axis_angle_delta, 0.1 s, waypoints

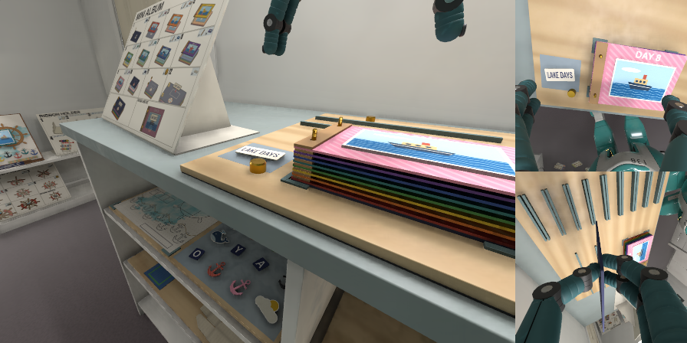R 518 -426 1042, -13 47 -87, -80 47 37, 0, tips 0 -7 144, 12 7 145, -12 7 146. L 442 -7 930, -1 -3 -100, -32 -95 3, 126, tips 0 80 142, 12 -80 143, -12 -80 143. Base. Head 13 25. Camera 179 21 897, 88 21 -42, 23 -97 0

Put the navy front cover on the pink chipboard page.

right position: -1.0 2.0 -0.2; rotation: 0.66 0.68 -0.32 5.6; thumb: 0.0 2.4 -1.6; index: 0.0 -1.8 -1.0; middle: 0.0 -1.9 -1.0
left position: 0.0 -0.4 2.7; rotation: -0.20 0.11 0.97 4.0; thumb: 0.0 0.2 0.0; index: 0.0 -0.1 0.0; middle: 0.0 0.0 0.0
base: 0.0 0.0 0.0
head: 0.2 -0.1
